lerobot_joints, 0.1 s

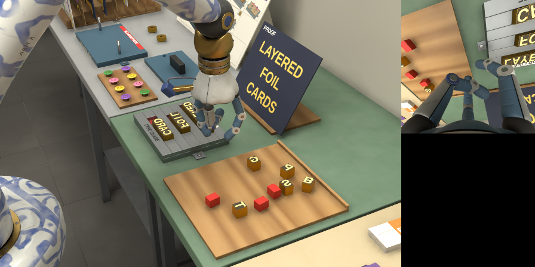R joints 26 36 17 95 -13 51 -25, 538 -115 64, -1 0 -100, 93 36 -1, 36, tips 0 29 103, 21 12 147, -21 12 147. Torso joints 540. Base. Camera -186 -734 689, 62 56 -54, 65 -76 -4
{"j1.pos": 25.7, "j2.pos": 36.4, "j3.pos": 16.8, "j4.pos": 94.8, "j5.pos": -12.6, "j6.pos": 51.5, "j7.pos": -25.1, "grip.pos": 25, "thumb_x.pos": 0.0, "thumb_y.pos": 28.6, "thumb_z.pos": 102.6, "index_x.pos": 21.3, "index_y.pos": 12.0, "index_z.pos": 146.5, "middle_x.pos": -21.2, "middle_y.pos": 12.2, "middle_z.pos": 146.6, "t1.pos": 539.8, "forward.pos": 0.0, "left.pos": 0.0, "turn_left.pos": 0.0}

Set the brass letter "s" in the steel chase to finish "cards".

{"j1.pos": 29.6, "j2.pos": 37.8, "j3.pos": 13.9, "j4.pos": 91.3, "j5.pos": -11.0, "j6.pos": 52.7, "j7.pos": -17.4, "grip.pos": 25, "thumb_x.pos": 0.0, "thumb_y.pos": 28.0, "thumb_z.pos": 102.4, "index_x.pos": 21.4, "index_y.pos": 12.1, "index_z.pos": 146.5, "middle_x.pos": -21.6, "middle_y.pos": 12.5, "middle_z.pos": 146.9, "t1.pos": 538.6, "forward.pos": 0.0, "left.pos": 0.0, "turn_left.pos": 0.0}
